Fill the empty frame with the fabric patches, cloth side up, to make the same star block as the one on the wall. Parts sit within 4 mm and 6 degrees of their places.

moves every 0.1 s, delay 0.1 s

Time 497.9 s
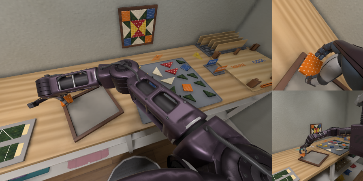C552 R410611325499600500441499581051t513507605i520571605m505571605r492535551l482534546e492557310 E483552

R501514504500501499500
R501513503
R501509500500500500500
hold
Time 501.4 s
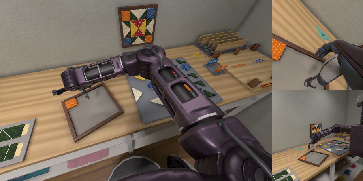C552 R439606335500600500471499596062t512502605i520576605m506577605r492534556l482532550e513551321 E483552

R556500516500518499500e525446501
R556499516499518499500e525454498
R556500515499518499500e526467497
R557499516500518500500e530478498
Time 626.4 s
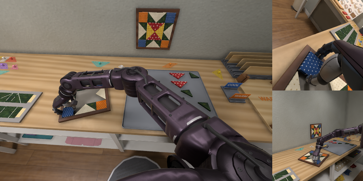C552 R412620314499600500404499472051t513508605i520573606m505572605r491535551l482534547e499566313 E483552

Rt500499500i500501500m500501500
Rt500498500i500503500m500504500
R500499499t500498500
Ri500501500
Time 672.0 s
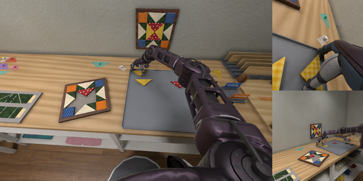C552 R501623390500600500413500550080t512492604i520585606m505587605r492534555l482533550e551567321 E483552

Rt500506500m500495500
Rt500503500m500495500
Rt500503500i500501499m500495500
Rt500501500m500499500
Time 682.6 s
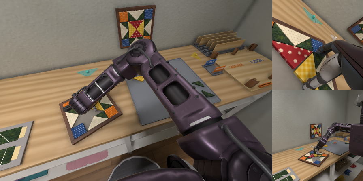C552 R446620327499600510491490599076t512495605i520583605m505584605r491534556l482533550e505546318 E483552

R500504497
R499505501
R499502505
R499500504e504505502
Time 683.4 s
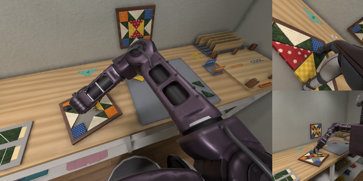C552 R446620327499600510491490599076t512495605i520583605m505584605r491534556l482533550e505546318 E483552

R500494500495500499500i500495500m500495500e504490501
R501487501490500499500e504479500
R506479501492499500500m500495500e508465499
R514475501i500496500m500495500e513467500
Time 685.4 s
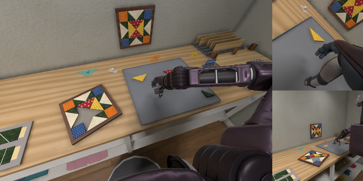C552 R529607336499600500468500595059t513503605i520576605m505575605r492534556l482533550e596545295 E483552

R558499506500495500500
R557499505500495500500
R557500505500496499500
R557500506501495499500
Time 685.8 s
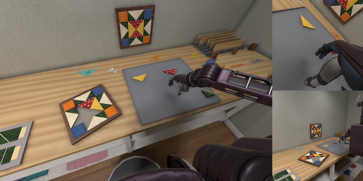C552 R553607339499600500462500592059t513503605i520576605m505575605r492534556l482533550e609553273 E483552

R558500506500495499500e506511470
R557501506500495499500e503510479
R557504506500495499500e502506485
R556507506500495499500e501503491
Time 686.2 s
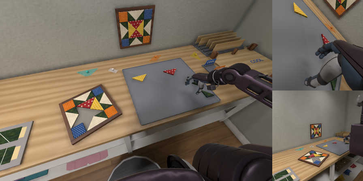C552 R576608341499600500456500590059t513503605i520576605m505575605r492534556l482533550e612557260 E483552

R552512505500496499500e500503498
R544516505500496499500e499503503
R532519504
R521519503501498499500
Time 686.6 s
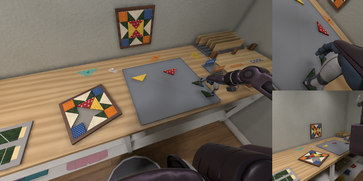C552 R597613344499600500451500587059t513503605i520576605m505575605r492534556l482533550e612559259 E483552

R509513501
R502505500
hold
hold
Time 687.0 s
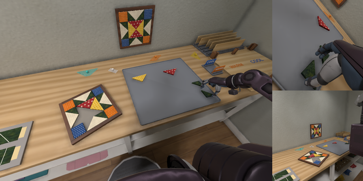C552 R601618344500600501450499587059t513503605i520576605m505575605r492534556l482533550e611559260 E483552

hold
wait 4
R499505502499500500500
R499510502
R499511502
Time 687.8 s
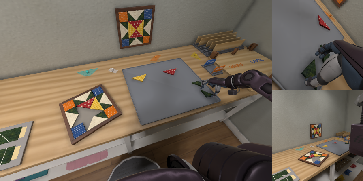C552 R601619345500600500450500587059t513503605i520576605m505575605r492534556l482533550e611559261 E483552

R499509500e500494506
R499506500
Rt500505500i500495500m500494500
R498501500t500501500i500499500m500499500
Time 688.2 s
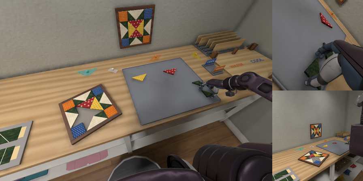C552 R601622345500600500450500587059t513504605i520576605m505575605r492534556l482533550e611556263 E483552

Rt500502500i500499500m500499500r500500498l500500498
Rt500503500i500495500m500495500r500500499l500500499
R499500500i500496500m500495500
Rt500503500i500496500m500495500r500500501l500500501
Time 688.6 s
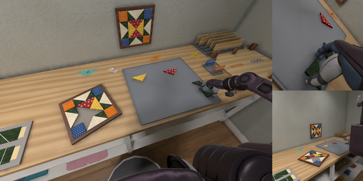C552 R601623345500600500450500587051t513507605i520571605m505571605r492534555l482533549e611556263 E483552

R499497500t500504500i500495500m500496500e500496501
R499488499e501495498
R499480499t500504500
R499483499t500502500i500500499
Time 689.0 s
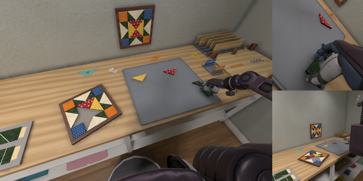C552 R601620345500600500450500587044t513510605i520566606m505566605r492534556l482533550e611555263 E483552

Ri500501500r500500498l501500499
Rt500503500i500499500m500497500l501500498
hold
Rr500501498
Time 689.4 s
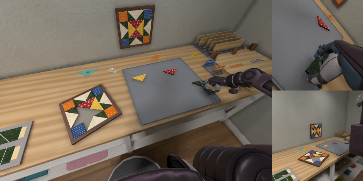C552 R601617345500600500450500587043t513510605i520566605m505566605r492534554l482533549e611555262 E483552

R495494499500499500500
R489484497500497500500l500501499
R479478495500494500500
R467479492500490500500
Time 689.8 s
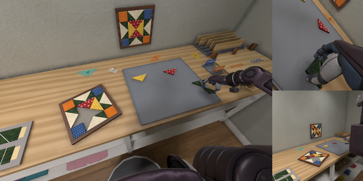C552 R598613344500600500448500585043t513510605i520566605m505566606r492534553l482533548e612555261 E483552

R456484489500487500500
R448490486500484500500
R445494485500482500500
R443497485499482500500
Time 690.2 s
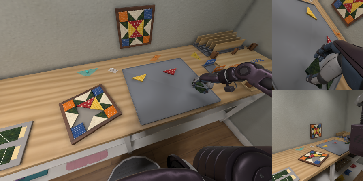C552 R580608339500600500432500574043t513510605i520566605m505566606r492535552l482534547e612554260 E483552

R443499486499482500500
R442500486500482501500
R442500486500482501500
R443500485500482501500
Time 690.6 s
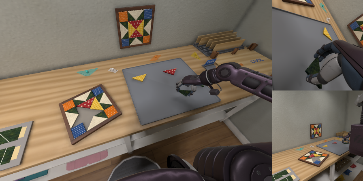C552 R557607333500600500416500554043t513510605i520566605m505566606r492535552l482534547e611553265 E483552

R444500485500482501500
R443500485500482500500
R442500485500482500500e483493540
R442500485500482500500
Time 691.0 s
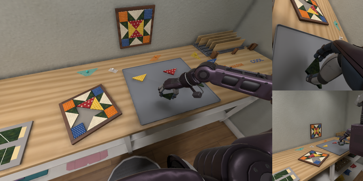C552 R534607327501600500405501531043t513510605i520566605m505565606r492535552l482534547e607551278 E483552

R443500485500482501500
R443500485499482501500
R443499485500483500500
R443499485500483500500
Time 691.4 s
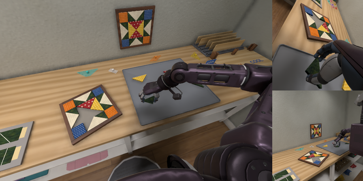C552 R511608321500600499400500506043t513510605i520566605m505565606r492535552l482534547e596550296 E483552

R444499485500482500500
R444500485500482501500
R443500485500482501500
R443500484500482501500
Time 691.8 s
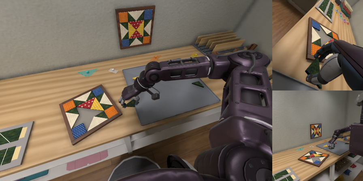C552 R489608315501600499402500481043t513510605i520566605m505565606r492535552l482534547e578550312 E483552

R444499484500483500500
R443499484500483500500
R443499485500482501500
R444500485500482501500
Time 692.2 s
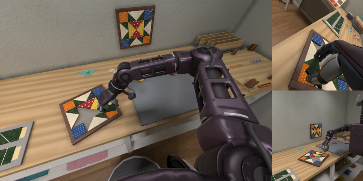C552 R466608309501600499410500457043t513510605i520566605m505565606r492535552l482534547e554553322 E483552

R444502484501482501500e432487504
R444504484501483500500e433488498
R446507486501484500500e437504491
R452512486500485501500e446520488
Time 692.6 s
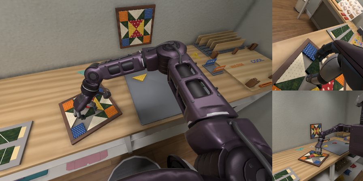C552 R443608303501600500423501436043t513510605i520566605m505565606r492535552l482534547e527549324 E483552

R462516489500488501500e454520486
R473520492500491500500e468518487
R484515495501495500500e482512491
R494510497e494507496
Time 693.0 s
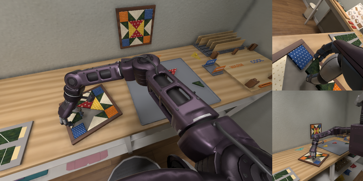C552 R429615299501600499435500424043t513510605i520566605m505565606r492535552l482534547e508558319 E483552

R499502499
hold
hold
hold
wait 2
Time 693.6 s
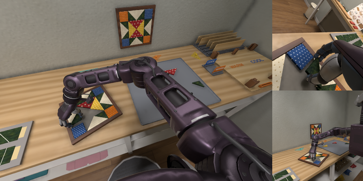C552 R428617299501600500435500424043t513510605i520566605m505565606r492535552l482534547e506560318 E483552

R501500499
hold
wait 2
R500504498500500501500t501504499i499499500
R500509497
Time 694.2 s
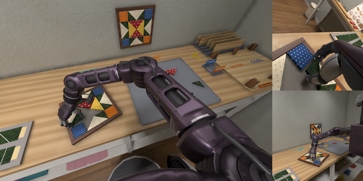C552 R429617299501600500435500424043t513510605i520566605m505565606r492535552l482534547e506560318 E483552

R500510497
R499508498t500502500
Rt500501500i500499500m500499500
Rt500499500i500501500m500501500
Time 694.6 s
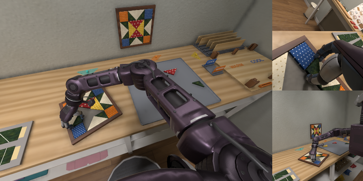C552 R429620298500600500435500424043t513510604i520566605m505565606r492535552l482534547e506562318 E483552

Rt500497500i500504500m500504500
Rt500495500i500505500m500505500
R500499499t500496500
Rt500499500m500503500
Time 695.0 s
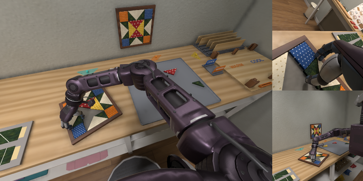C552 R429620298500600500435500424050t513507604i520570606m505569605r492535552l482534547e506562317 E483552

Ri500502500m500503500
Ri500501500r500500501l500500501
R500500499m500501500r500500502
R500498501497500503500t499500500r500499502l500499502
R500494504492500507500r500500502l500500501
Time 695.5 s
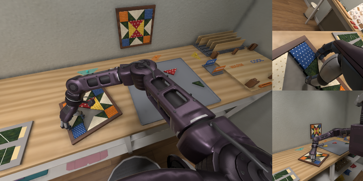C552 R429620298499600500435499424052t513507604i520572606m505572605r492534554l482534548e506562318 E483552

R500496505490501508500r500500501l500500501
R500502503r500500501l500500501
R499506499
R497504496
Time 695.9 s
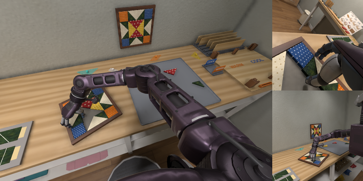C552 R428620300491599490435486425053t512507604i520572606m505572605r492534555l482533550e510567318 E483552

R496501495
R496500495
hold
hold
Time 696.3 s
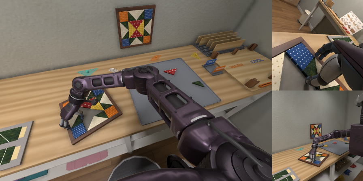C552 R427620298491599490435487425053t512507604i520572606m505572605r492534555l482533550e509568317 E483552

R500499499
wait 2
R499493498506500496500t500505500i500496500m500495500
R499486498510500492500
R505479500508503493500i500496500e497467505
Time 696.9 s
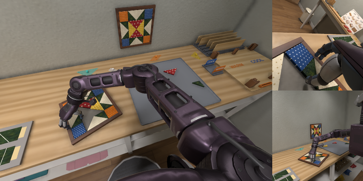C552 R427619298495600495434493425049t512508604i520570606m505570606r492534555l482533550e508566317 E483552

R513476504504507496500t500504500i500499500r500500499l500500499
R527477510501513499500t500499500r499500500l500499500
R538482514500518500500t500501500i500499500
R547487518500522500500r500500501
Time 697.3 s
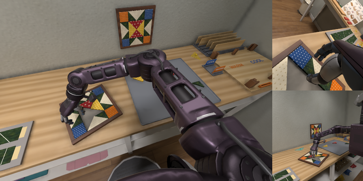C552 R435610301500600500425500434043t513512604i520568606m505567606r492534555l482533550e513555321 E483552

R553492520500525500500e560473508
R555496520499527500500l500501500
R555498520499527500500
R555499520500527500500
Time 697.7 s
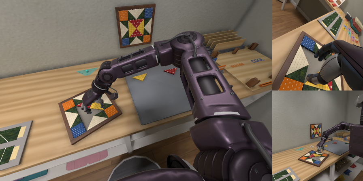C552 R456606310499600500407499464042t513512604i520567606m505567606r492534556l482533550e537543324 E483552

R555500519500527499500
R555500519499527499500
R554500520499527499500
R554500521500527499500e555503476
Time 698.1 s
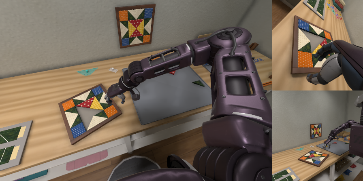C552 R478606318499600500400499501042t513512604i520567606m505567606r492534556l482533550e561538320 E483552

R555499521500528499500e552504472
R555500520500527499500e550506468
R555501520500527500500e545509465
R555500521500527500500
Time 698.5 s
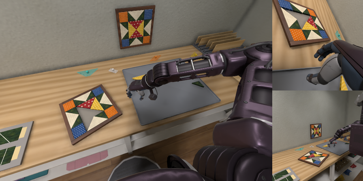C552 R501608327499600500408499539042t513512604i520567606m505567606r492534556l482533550e583542309 E483552

R555499521500528499500
R555500521500527499500
R554500521500527499500
R555500522500527499500
